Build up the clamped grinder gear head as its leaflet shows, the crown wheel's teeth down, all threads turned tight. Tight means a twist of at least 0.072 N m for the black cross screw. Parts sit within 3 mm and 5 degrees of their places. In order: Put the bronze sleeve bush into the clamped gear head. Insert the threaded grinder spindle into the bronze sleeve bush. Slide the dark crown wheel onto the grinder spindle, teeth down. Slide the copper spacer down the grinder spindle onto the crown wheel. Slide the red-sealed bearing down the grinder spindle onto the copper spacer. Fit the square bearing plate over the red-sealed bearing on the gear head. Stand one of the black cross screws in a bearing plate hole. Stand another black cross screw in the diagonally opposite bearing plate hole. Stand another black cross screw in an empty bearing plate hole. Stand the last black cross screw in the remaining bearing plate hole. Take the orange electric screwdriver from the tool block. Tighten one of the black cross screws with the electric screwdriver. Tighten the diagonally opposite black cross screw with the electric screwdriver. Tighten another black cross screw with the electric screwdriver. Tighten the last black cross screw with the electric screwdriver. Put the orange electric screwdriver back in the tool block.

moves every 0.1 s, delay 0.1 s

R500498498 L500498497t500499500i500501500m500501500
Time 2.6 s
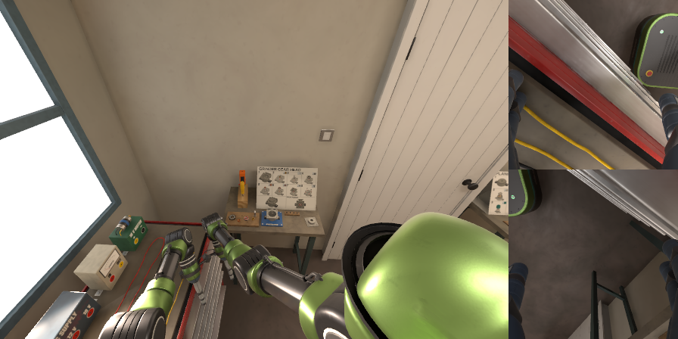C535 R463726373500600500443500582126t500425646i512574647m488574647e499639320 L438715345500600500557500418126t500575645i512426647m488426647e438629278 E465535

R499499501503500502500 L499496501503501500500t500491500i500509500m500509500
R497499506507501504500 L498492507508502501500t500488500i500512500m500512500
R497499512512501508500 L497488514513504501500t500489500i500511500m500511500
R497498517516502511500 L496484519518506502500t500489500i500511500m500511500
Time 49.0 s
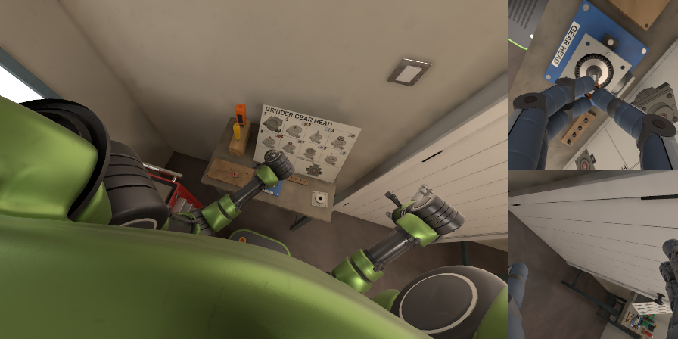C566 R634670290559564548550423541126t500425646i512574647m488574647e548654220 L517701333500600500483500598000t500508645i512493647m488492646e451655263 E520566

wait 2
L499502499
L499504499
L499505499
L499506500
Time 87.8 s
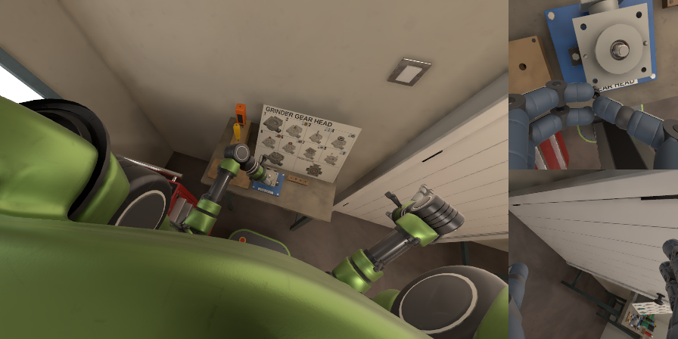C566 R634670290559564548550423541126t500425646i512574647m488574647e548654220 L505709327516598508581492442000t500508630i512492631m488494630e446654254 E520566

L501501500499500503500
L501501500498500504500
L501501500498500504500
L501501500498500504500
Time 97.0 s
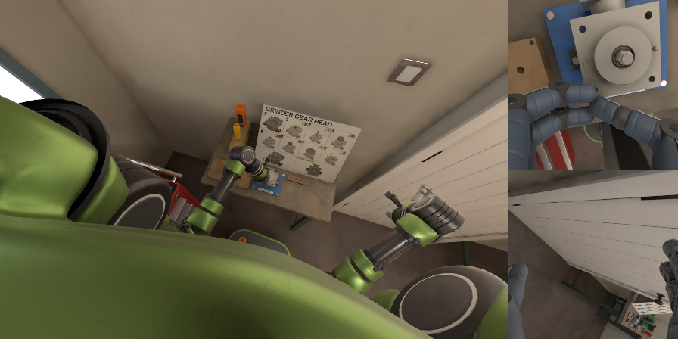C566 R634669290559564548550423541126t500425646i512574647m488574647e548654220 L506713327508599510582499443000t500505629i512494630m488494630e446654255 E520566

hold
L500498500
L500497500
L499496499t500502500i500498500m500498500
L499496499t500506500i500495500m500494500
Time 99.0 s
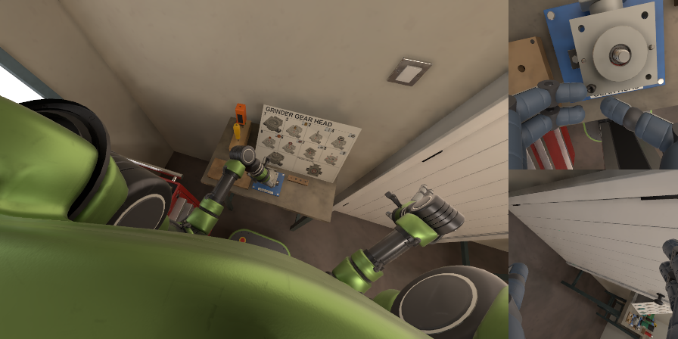C566 R634670290559564548550423541126t500425646i512574647m488574647e548654220 L506712327508599510582499443012t500515630i512486631m488486630e446654255 E520566

L499500500497500498500
L498500501494501496500
L498500501492501494500
L498499502491501493500
L498499502491500493500
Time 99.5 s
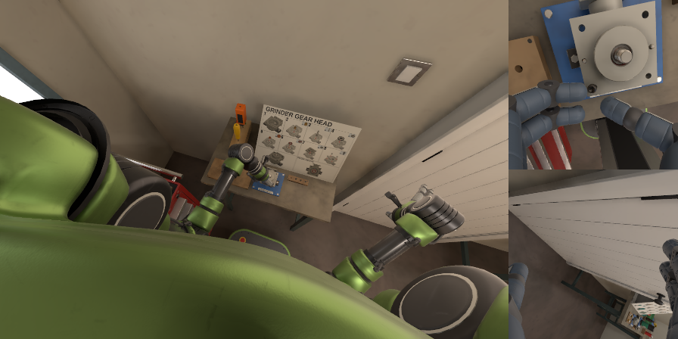C566 R634670290559564548550423541126t500425646i512574647m488574647e548654220 L506712327512599505582493442012t500515630i512486631m488486630e447654257 E520566

L498499502490501493500
L497500501490501493500
L497500502490501493500
L498502501491500493500
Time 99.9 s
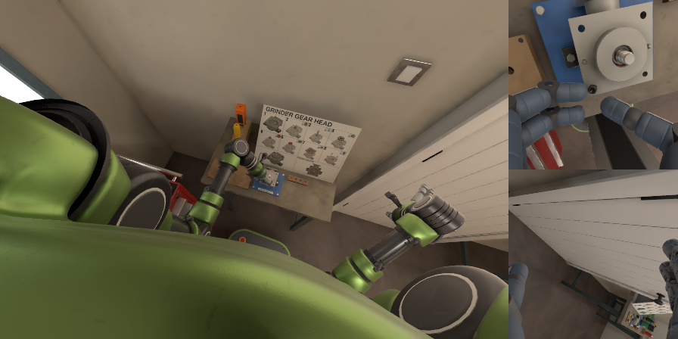C566 R634669290559564548550423541126t500425646i512574647m488574647e548654220 L505712328520598494580480443012t500515630i512486631m488486630e449655261 E520566

L499504501493500494500
L500503500495500496500
L500502499
hold
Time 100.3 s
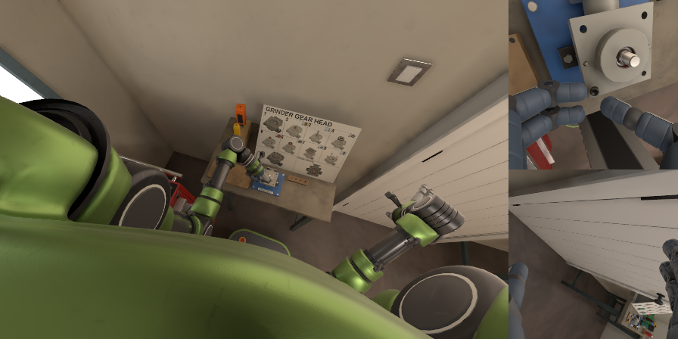C566 R634669290559564548550423541126t500425646i512574647m488574647e548654220 L505713328527595485578469445012t500515630i512486631m488486630e451655264 E520566

hold
hold
L500502499
L500505498
hold
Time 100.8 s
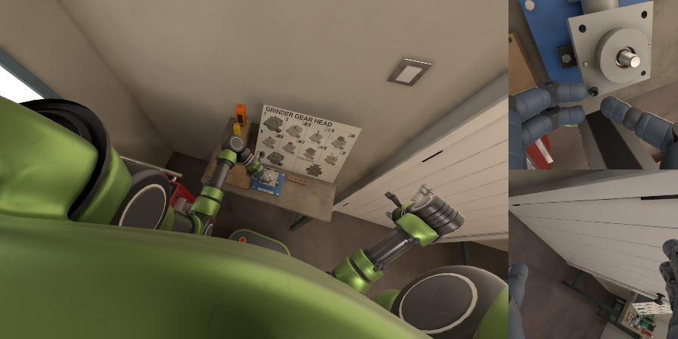C566 R634669290559564548550423541126t500425646i512574647m488574647e548654220 L505713328527595484578469446012t500515630i512486631m488486630e451655265 E520566

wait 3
L499500500
hold
L500500500
hold
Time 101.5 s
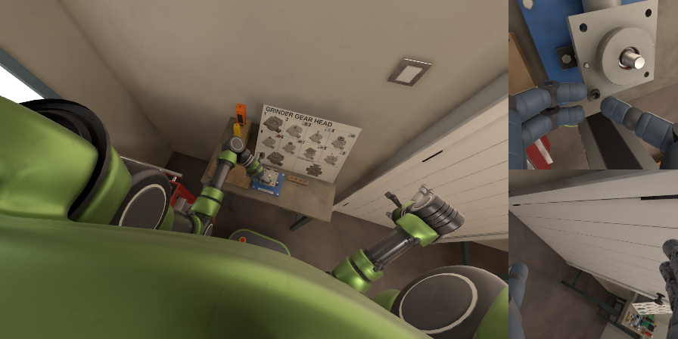C566 R634669290559564548550423541126t500425646i512574647m488574647e548654220 L505715328527595484578469446012t500515630i512486631m488486630e451655265 E520566

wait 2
Lt500496500i500504500m500504500
Lt500495500i500505500m500505500
Lt500495500i500505500
Lt500495500i500505500m500505500
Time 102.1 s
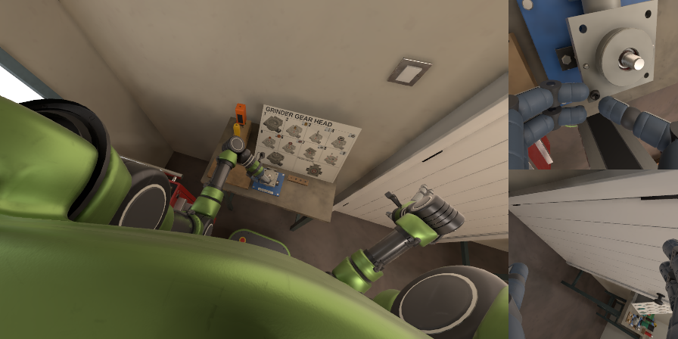C566 R634669290559564548550423541126t500425646i512574647m488574647e548654220 L506715328527595484578469446007t500512630i512489631m488489630e451655265 E520566

Lt500495500i500505500m500505500
Lt500496500i500505500m500505500
L499500499t500499499i500501499m500500499
hold
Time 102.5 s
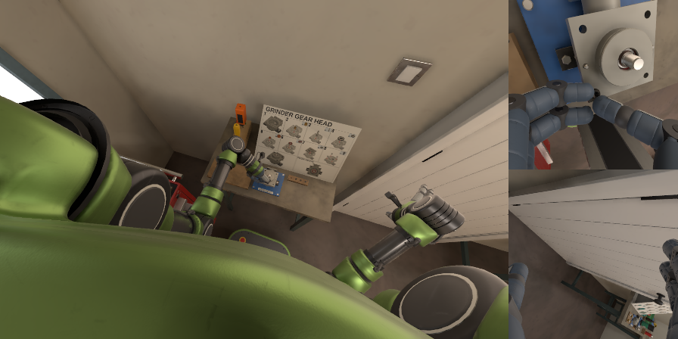C566 R634669290559564548550423541126t500425646i512574647m488574647e548654220 L506714328527595484578469446000t500508630i512492632m488494631e451655265 E520566

Lm500498500
Lt500498499i500503498m500500501
hold
hold
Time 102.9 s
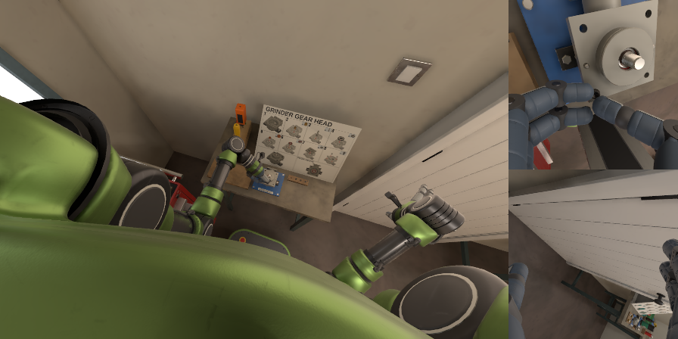C566 R634670290559564548550423541126t500425646i512574647m488574647e548654220 L506715328527595484578469446000t500508629i512491631m488493630e451655265 E520566

L500499499504500503500
L501499498509500507500
L501500497512500510500
L501500496514500511500
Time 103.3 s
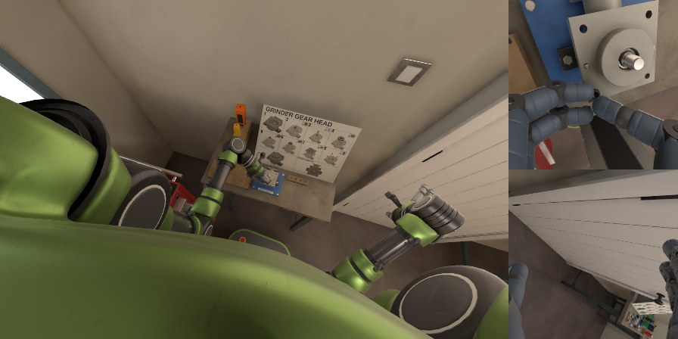C566 R634670290559564548550423541126t500425646i512574647m488574647e548654220 L506715328524596487579473445000t500508629i512491631m488493631e450655263 E520566

L501499497513500510500
L501500497512500509500
L500499499509500507500m500500499
L500500499506500505500
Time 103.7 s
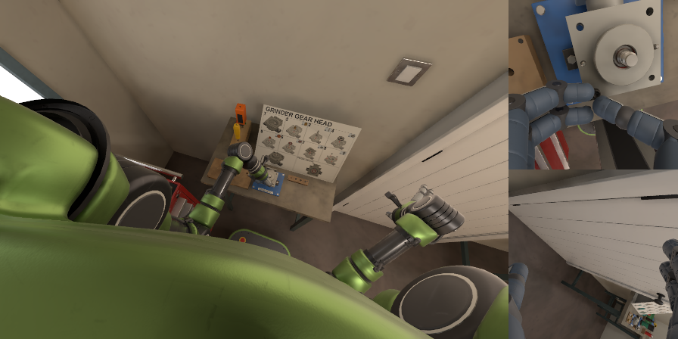C566 R634670290559564548550423541126t500425646i512574647m488574647e548654220 L506715327512599502581491442000t500508630i512492631m488494631e448654259 E520566

hold
L500500500502500501500
hold
hold
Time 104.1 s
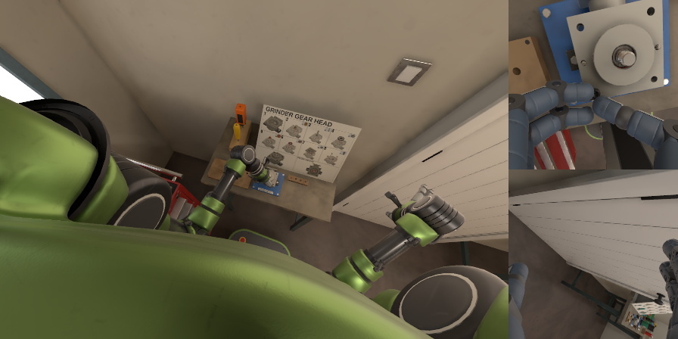C566 R634670290559564548550423541126t500425646i512574647m488574647e548654220 L506715327508599508581498442000t500508629i512492631m488494630e447654257 E520566

hold
Lt500499499i500501499
Lt500499500i500501500
Lt500502500i500498500m500498500
Lt500503500i500497500m500497500
Lt500505500i500495500m500495500
Lt500506500i500495500m500494500
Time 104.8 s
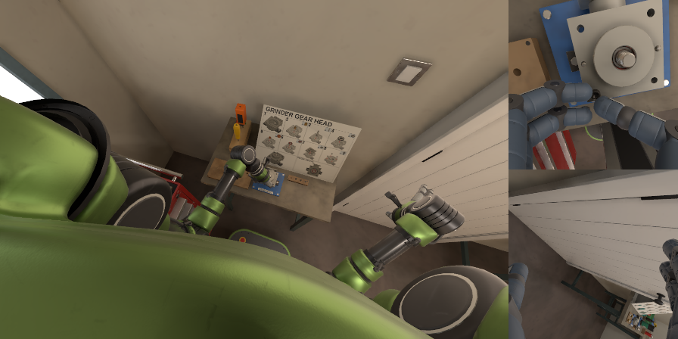C566 R634670290559564548550423541126t500425646i512574647m488574647e548654220 L506715327508599508581499442002t500510629i512490631m488492630e447654257 E520566

hold
Li500498499m500497501
hold
hold
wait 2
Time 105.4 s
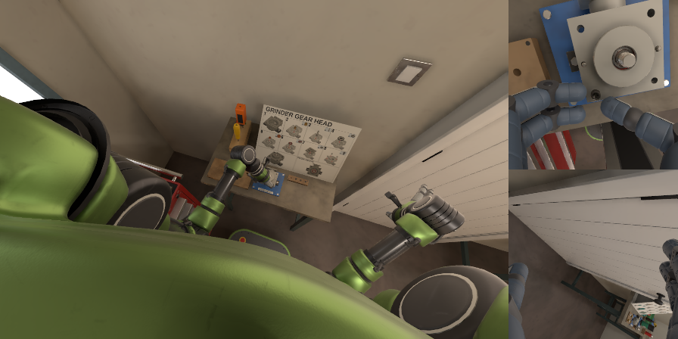C566 R634670290559564548550423541126t500425646i512574647m488574647e548654220 L506715327508599508581499442012t500515629i512486630m488486631e447654257 E520566

L499495499
L499491499
L499485499
L501482499
L508480501499502501500
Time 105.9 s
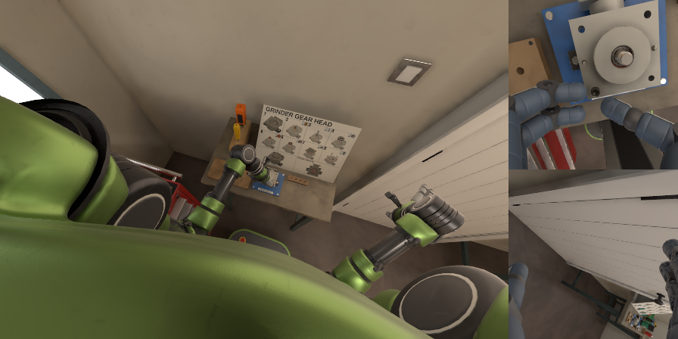C566 R634670290559564548550423541126t500425646i512574647m488574647e548654220 L506712327508599508581499441012t500515629i512486630m488486631e447654257 E520566

L518479503499504501500
L534481507498506502500
L548484509497508502500
L558490511497510502500
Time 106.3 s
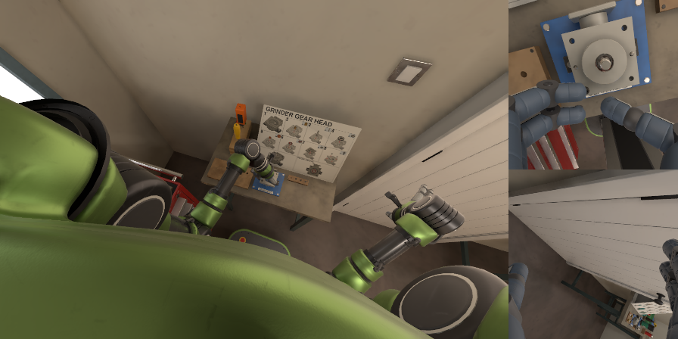C566 R634669290559564548550423541126t500425646i512574647m488574647e549654220 L511706328507600507579499439012t500515629i512486630m488486631e449655261 E520566

L561496512497510502500
L560507511497511502500
L556518511497511502500
L550532509497510502500
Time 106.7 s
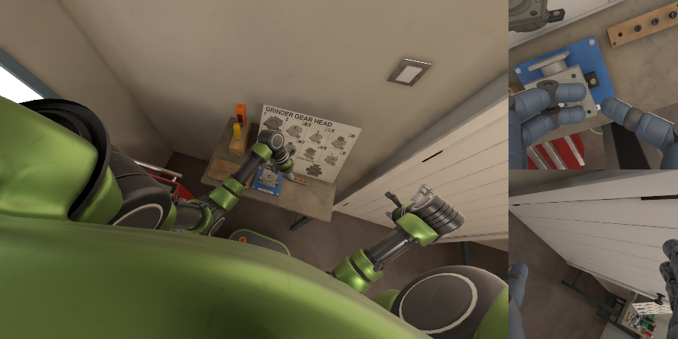C566 R634670290559564548550424541126t500425646i512574647m488574647e548654220 L531704332504600503572499430012t500515629i512486630m488486631e461653276 E520566

L543540508498509501500
L533540506498508501500
L524534504499507501500
L512524501500505501500
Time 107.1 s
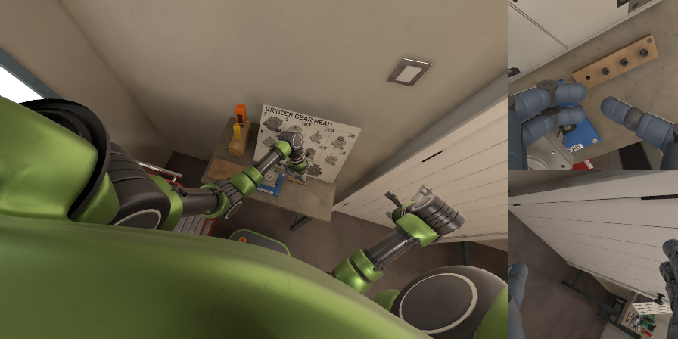C566 R634670290559564548550424541126t500425646i512574647m488574647e548654220 L546716335502600499563498422012t500515629i512486630m488486631e475648288 E520566

L504515498501504500500
L499509496
L497506495501502500500
hold
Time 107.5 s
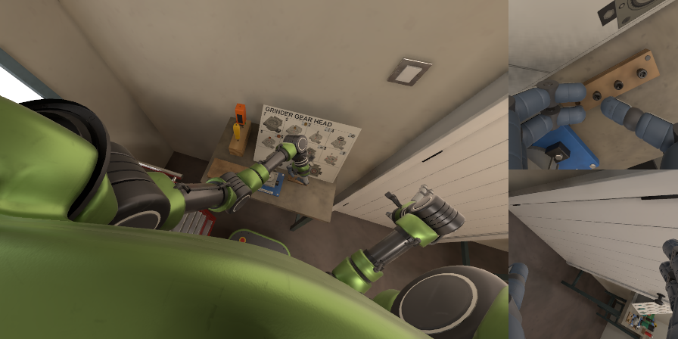C566 R634670290559564548550424541126t500425646i512574647m488574647e548654220 L550723335501600499559499419012t500515629i512486630m488486631e479645291 E520566

hold
hold
hold
L497502498
L496505497500501500500
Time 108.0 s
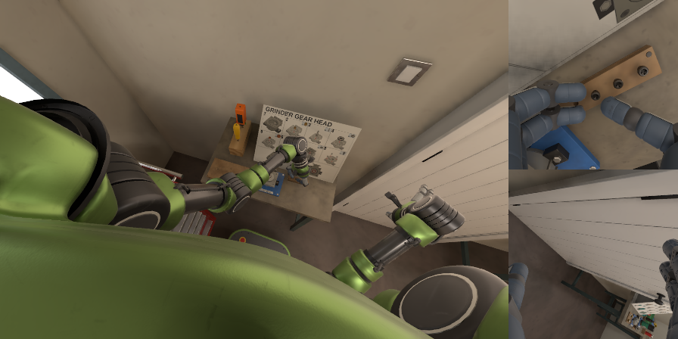C566 R634670290559564548550424541126t500425646i512574647m488574647e548654220 L549724335500600500558499419012t500515629i512486630m488486631e479645291 E520566

hold
L498502498
L499500499
hold
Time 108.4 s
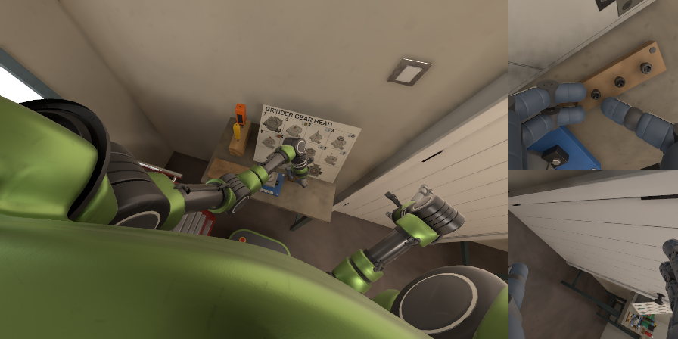C566 R634670290559564548550423541126t500425646i512574647m488574647e548654220 L549726334500600499557499418012t500515629i512486630m488486631e479645291 E520566

hold
Lt500495500i500505500m500505500
hold
Lt500495500i500505500m500505500
Lt500495500i500505500m500505500
Lt500495500i500505500m500505500
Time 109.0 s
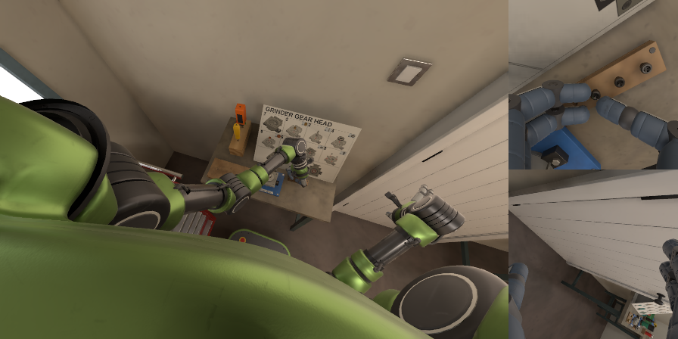C566 R634670290559564548550423541126t500425646i512574647m488574647e548654220 L549726334500600499557499418003t500511629i512490630m488491631e479645291 E520566

Lt500496500i500505500
Lt500500499i500501499m500500499
hold
hold
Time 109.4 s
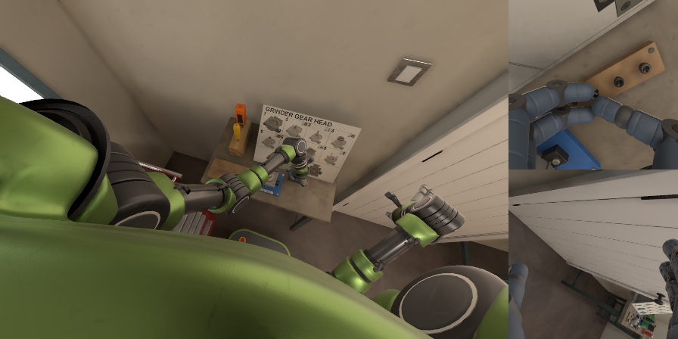C566 R634670290559564548550423541126t500425646i512574647m488574647e548654220 L549725334500600499557499418000t500508630i512492632m488495631e479645291 E520566

Lt500498500i500502499m500501500
hold
hold
hold
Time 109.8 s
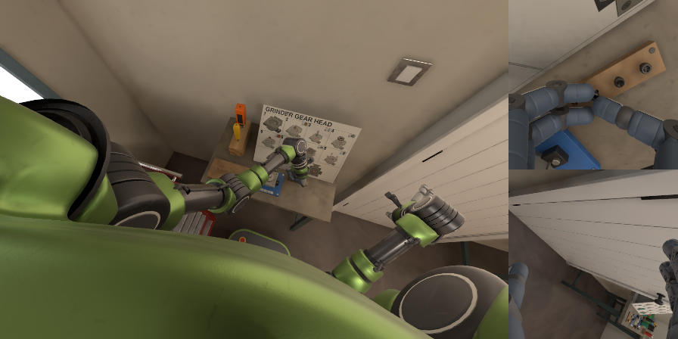C566 R634670290559564548550423541126t500425646i512574647m488574647e548654220 L549725334500600499557499418000t500508629i512492631m488495630e479645291 E520566

L498499499
L498498499
hold
L499497499
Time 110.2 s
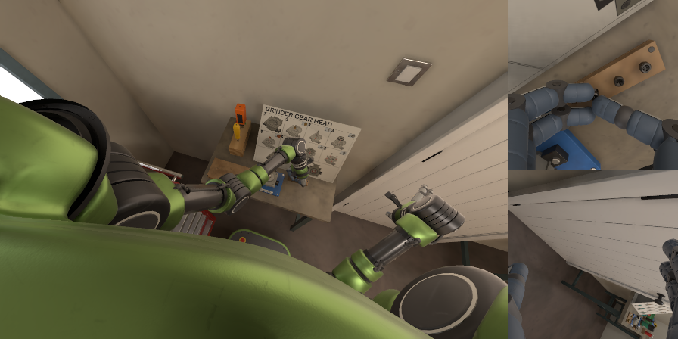C566 R634670290559564548550424541126t500425646i512574647m488574647e548654220 L549725334500600499557499418000t500508630i512492631m488495630e479646291 E520566

L499496499
hold
Lt500499499
Li500501500
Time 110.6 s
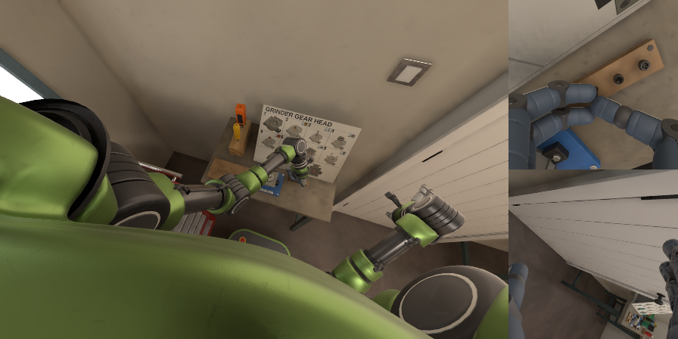C566 R634670290559564548550423541126t500425646i512574647m488574647e548654220 L548724334500600499557500418000t500507629i512494630m488495630e478646290 E520566

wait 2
Li500499500
Lt500504500i500496500m500496500
Lt500508501i500493501m500492501
Lt500508501i500493501m500492501
Li500495500
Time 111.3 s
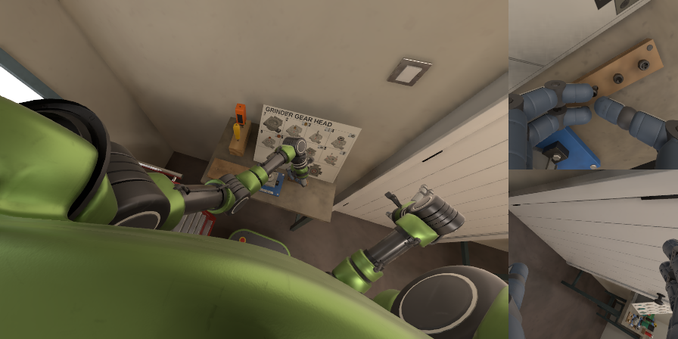C566 R634670290559564548550424541126t500425646i512574647m488574647e548654220 L548724334500600499557499418004t500511629i512490631m488490630e478646290 E520566

Lm500497500
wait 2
L500499500
L501498502500499500500
L502497504
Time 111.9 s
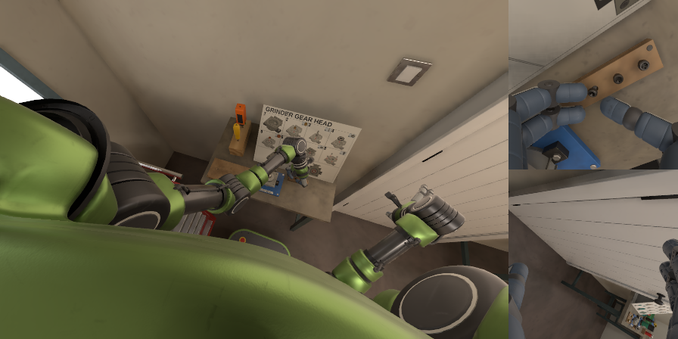C566 R634670290559564548550423541126t500425646i512574647m488574647e548654220 L549724334500600499557499418012t500515630i512486631m488486631e478646290 E520566

L502495504500498499500
L501496503
L500497501
L499499500
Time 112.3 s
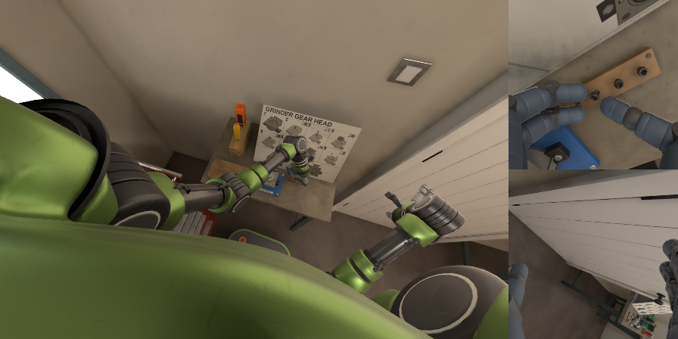C566 R634670290559564548550424541126t500425646i512574647m488574647e548654220 L549723335501600499559499419012t500515630i512486631m488486631e479645291 E520566

L498502498
L498503497500501500500
hold
hold
hold
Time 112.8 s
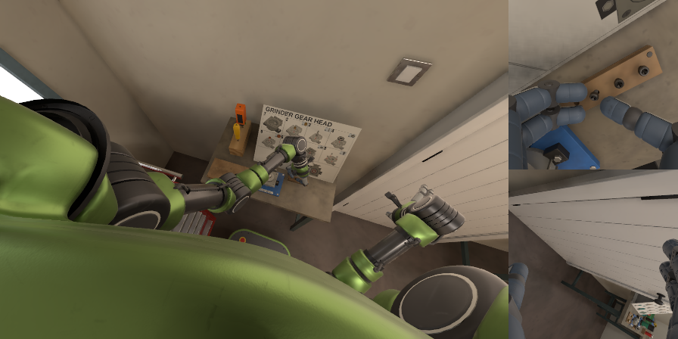C566 R634670290559564548550424541126t500425646i512574647m488574647e548654220 L549724335501600499558499419012t500515630i512486631m488486631e479645291 E520566

L496503498501501501500
L494505497
L494505496
hold
hold
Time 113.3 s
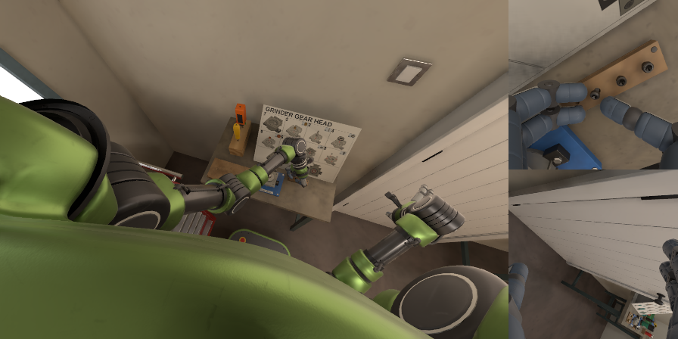C566 R634670290559564548550424541126t500425646i512574647m488574647e548654220 L548725334500600500558500418012t500515630i512486631m488486631e478646290 E520566

hold
L500497502
L501495503
L500497501
L499501498
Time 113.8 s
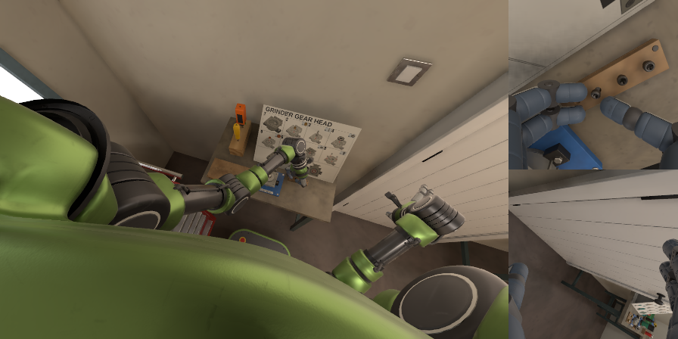C566 R634670290559564548550424541126t500425646i512574647m488574647e548654220 L548725334500600500558500418012t500515630i512486631m488486631e479646290 E520566

L498503497
hold
hold
hold
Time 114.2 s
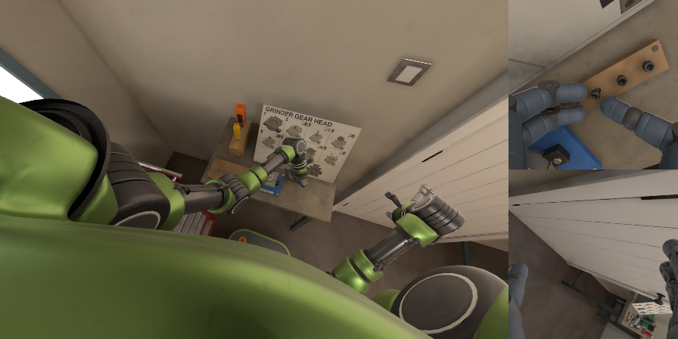C566 R634670290559564548550423541126t500425646i512574647m488574647e548654220 L548726334500600500558500418012t500515630i512486631m488486631e478646290 E520566

Lt500495500i500504500m500504500
Li500505500m500505500
Lt500495500i500505500m500505500
Lt500495500i500505500m500505500
Lt500495500i500505500m500505500
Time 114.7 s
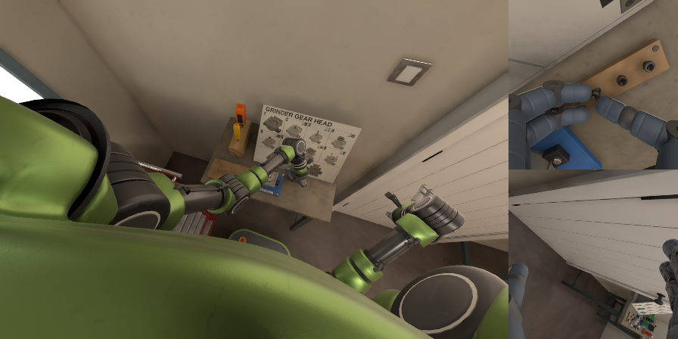C566 R634670290559564548550424541126t500425646i512574647m488574647e548654220 L548726334500600500558500418003t500510630i512490631m488490631e478646290 E520566

Lt500499499i500501499m500500499
Lt500500499m500500499
hold
Lt500498499i500502499m500501500
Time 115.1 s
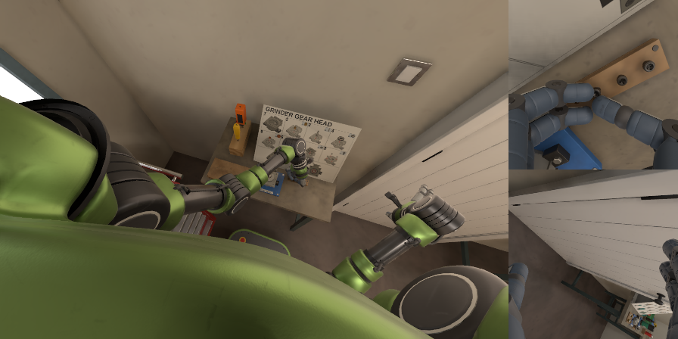C566 R634670290559564548550423541126t500425646i512574647m488574647e548654220 L548726334500600500558500418000t500508629i512492631m488493630e478646290 E520566

hold
hold
hold
Lt500504501i500497501m500497501
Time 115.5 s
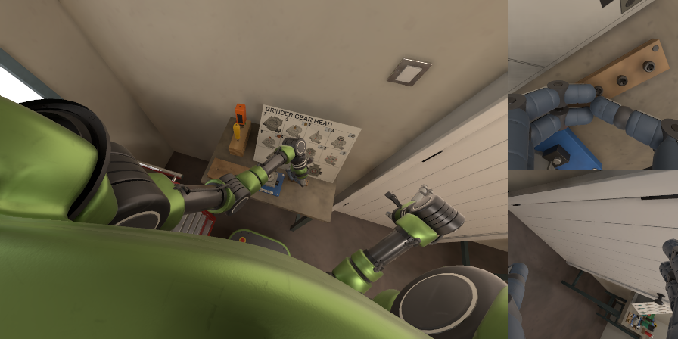C566 R634670290559564548550424541126t500425646i512574647m488574647e548654220 L548726334500600500558500418000t500506629i512494630m488494630e478646290 E520566

Lt500508501i500494501m500494501
Lt500508501i500493501m500493501
Lm500495500
hold
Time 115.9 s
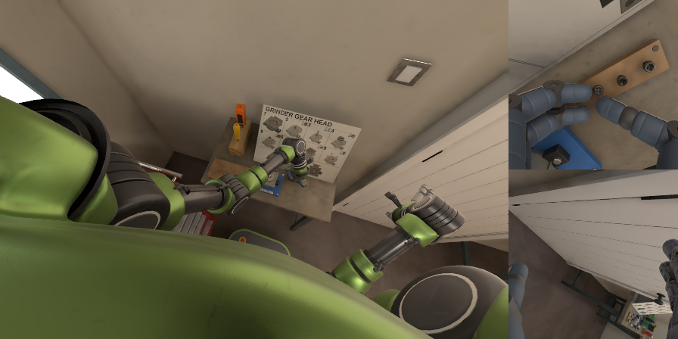C566 R634670290559564548550423541126t500425646i512574647m488574647e548654220 L548726334500600500558500418007t500512630i512489631m488489631e478646290 E520566

Lt500501500
Lm500499500
L500498500
L502495501
L503492503499499499500
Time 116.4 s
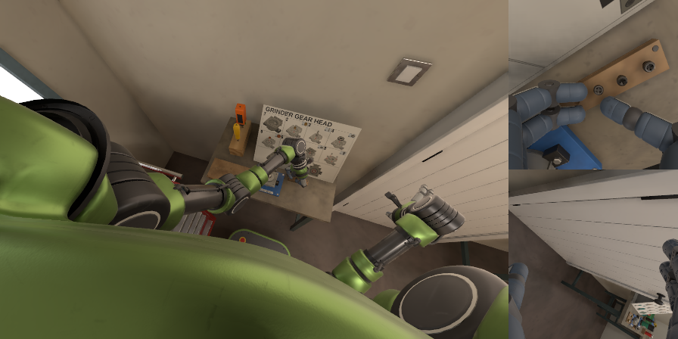C566 R634670290559564548550423541126t500425646i512574647m488574647e548654220 L548725334500600500558500418012t500515630i512486631m488486631e478646290 E520566

L503491503
L502493503499498499500
hold
L499499499500500500500
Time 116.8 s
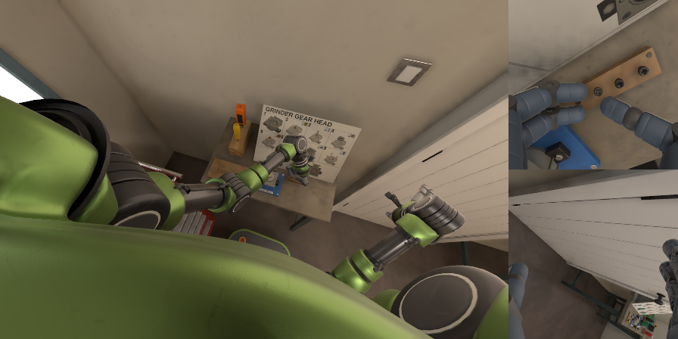C566 R634670290559564548550424541126t500425646i512574647m488574647e548654220 L549723335501600499559499419012t500515630i512486631m488486631e479645291 E520566

L498502497
L498503497
hold
hold
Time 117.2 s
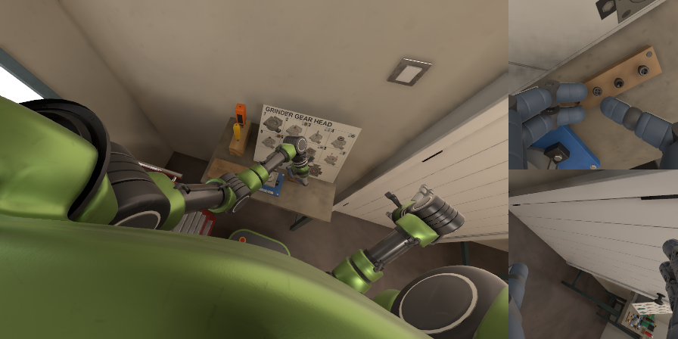C566 R634670290559564548550423541126t500425646i512574647m488574647e548654220 L549724335500600499559499419012t500515630i512486631m488486631e479645291 E520566

L499500499
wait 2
L499503498501501500500
L500505498501502500500
L500505498
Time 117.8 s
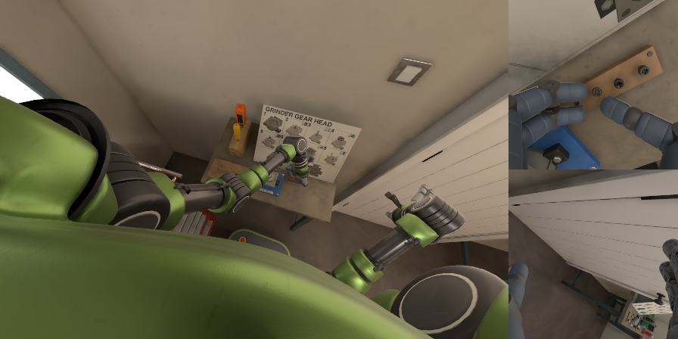C566 R634670290559564548550423541126t500425646i512574647m488574647e548654220 L549725335500600500558499419012t500515630i512486631m488486631e479645291 E520566

L500502499501501500500
hold
hold
Lt500495500i500505500m500504500
